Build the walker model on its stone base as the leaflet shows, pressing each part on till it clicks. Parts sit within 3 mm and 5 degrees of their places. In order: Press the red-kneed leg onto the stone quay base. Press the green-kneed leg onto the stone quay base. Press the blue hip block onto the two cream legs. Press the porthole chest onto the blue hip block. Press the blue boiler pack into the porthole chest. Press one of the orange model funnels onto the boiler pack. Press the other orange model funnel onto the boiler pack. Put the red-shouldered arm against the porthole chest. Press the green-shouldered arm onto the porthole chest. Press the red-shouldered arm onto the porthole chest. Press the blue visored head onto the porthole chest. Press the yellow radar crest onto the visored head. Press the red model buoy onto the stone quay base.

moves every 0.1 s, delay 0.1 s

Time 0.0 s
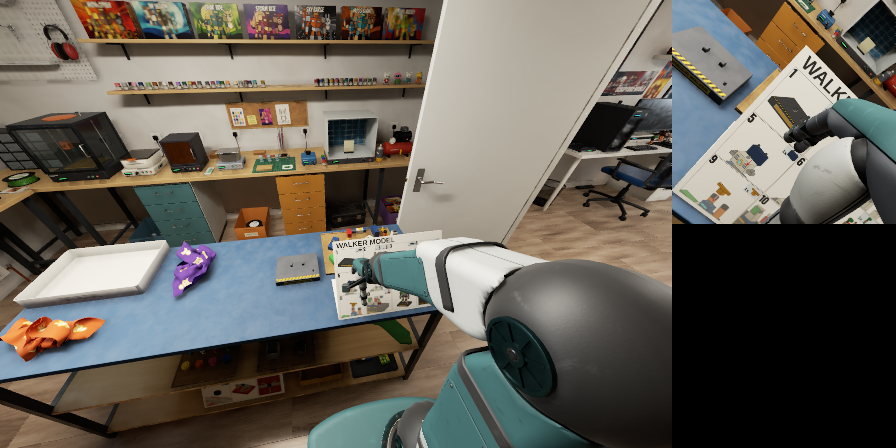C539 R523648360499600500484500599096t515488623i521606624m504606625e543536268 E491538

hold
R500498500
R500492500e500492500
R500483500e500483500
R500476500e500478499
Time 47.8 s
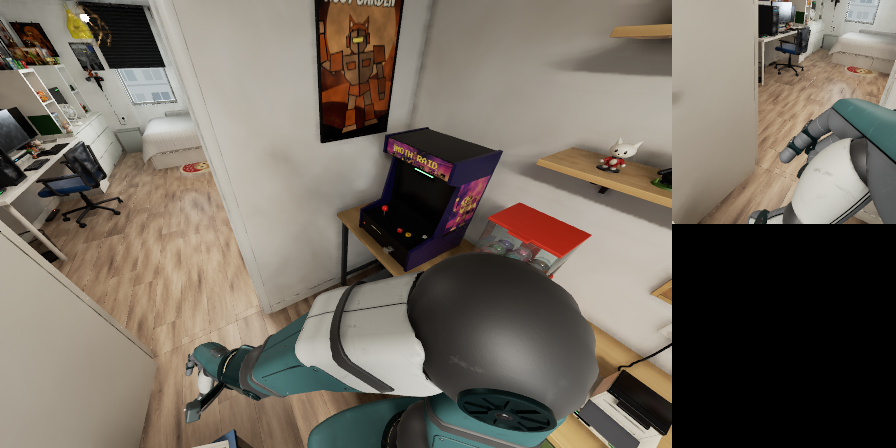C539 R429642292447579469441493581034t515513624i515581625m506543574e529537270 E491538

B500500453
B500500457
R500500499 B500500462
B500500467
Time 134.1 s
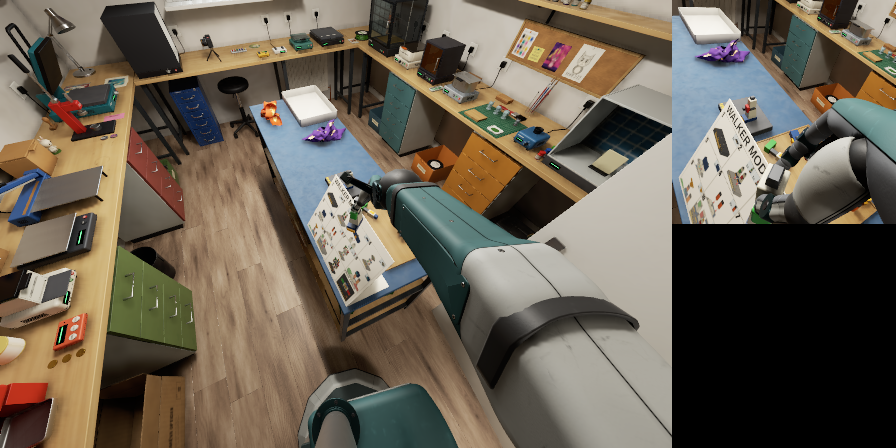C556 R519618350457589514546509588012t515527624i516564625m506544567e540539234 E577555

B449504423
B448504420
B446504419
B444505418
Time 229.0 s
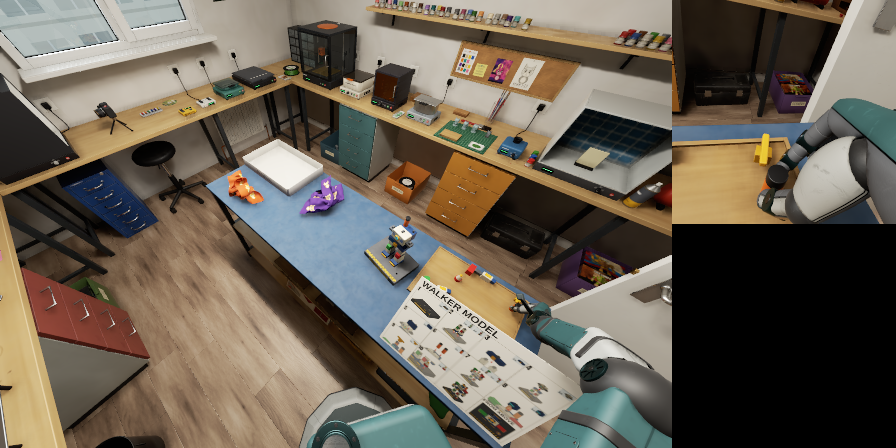C553 R673713319491591541598500520005t515532624i516560625m507544571e607599251 E577552

R500490500m500500497
R500487500m500500497
R500485500
R500486500
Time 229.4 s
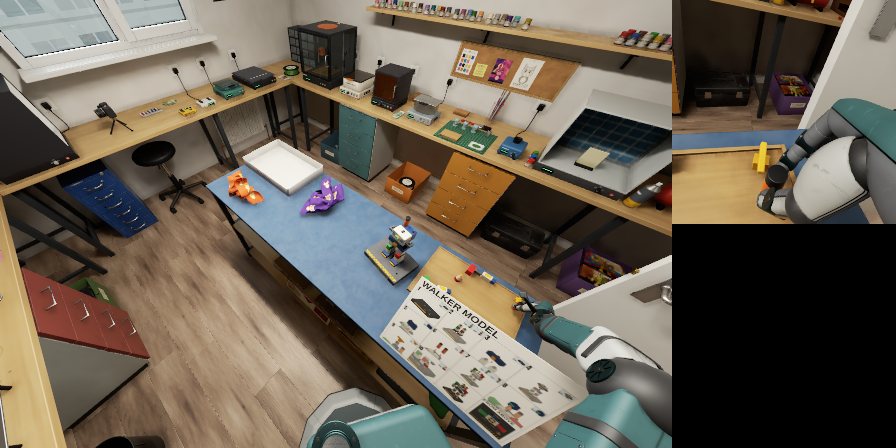C553 R673708319491591542598500520005t515532625i516560626m507544567e606596251 E577552

R499492500
hold
R500500500
hold
R500498500
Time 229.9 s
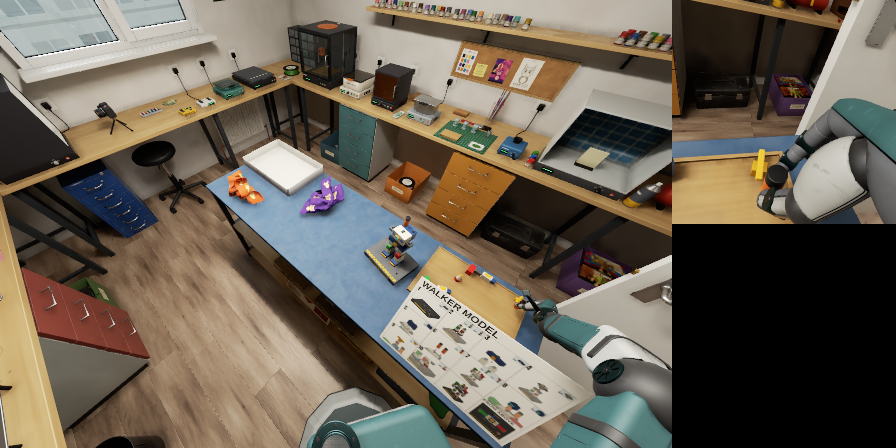C553 R673705319491591541598500520005t515532625i516560626m507544567e606593250 E577552

R497489503500499500500
R493478508500498500500
R485470516500496500500
R477467524500494500500
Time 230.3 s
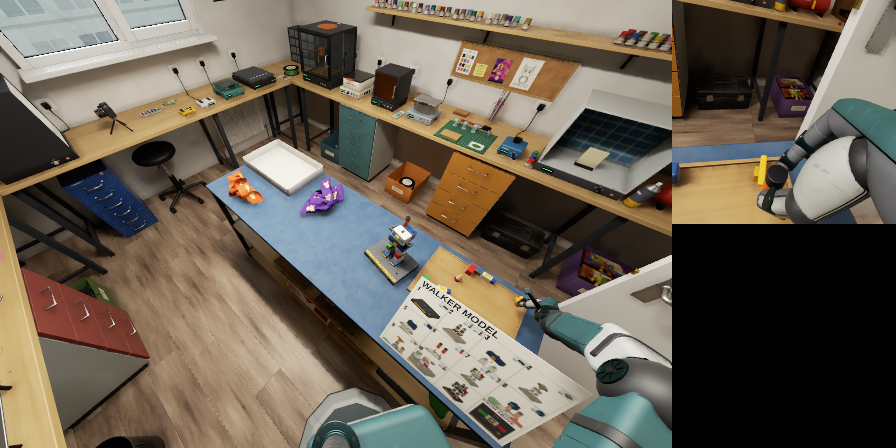C553 R672701321491591541598500521005t515532625i516560626m507544567e604590250 E577552

R470466531500493500500
R465468534500492500500
R462470535500492500500
R460472535500492500500
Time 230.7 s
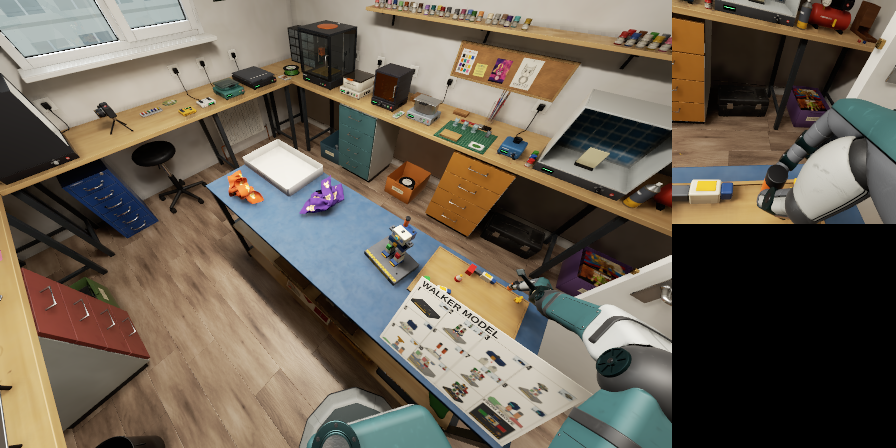C553 R660687332488591540595500530005t515532625i516560626m507544567e597580253 E577552

R458473535500491500500
R457475534500491500500
R455477533500491500500
R453477531500491500500
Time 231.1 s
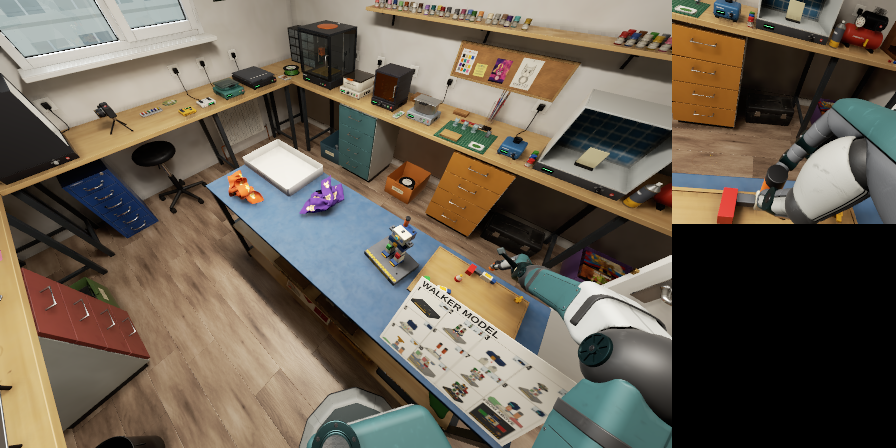C553 R643676346483591538591499542005t515532625i516560626m507544567e587574256 E577552

R452479530500491500500
R451479529500491500500
R450481527500491500500
R448481526501491500500
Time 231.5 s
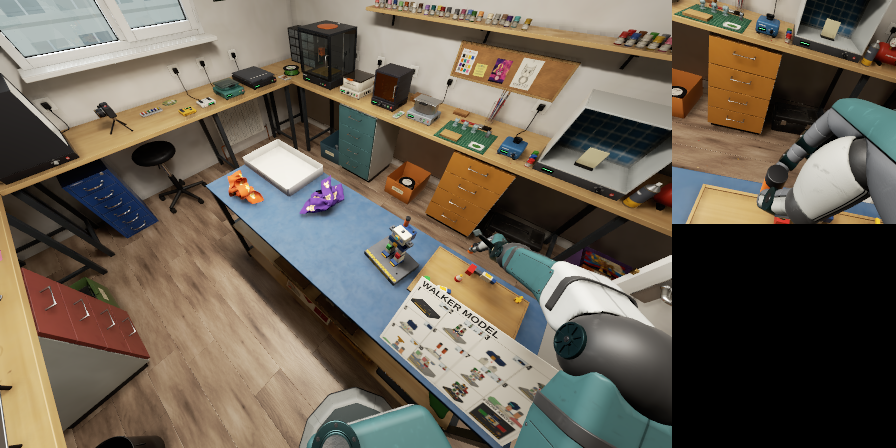C553 R624667358478591536585499553005t515532625i516560626m507544567e578570259 E577552

R447483524501491500500
R446484523500491500500
R446486521500491500500
R448488518500491500500
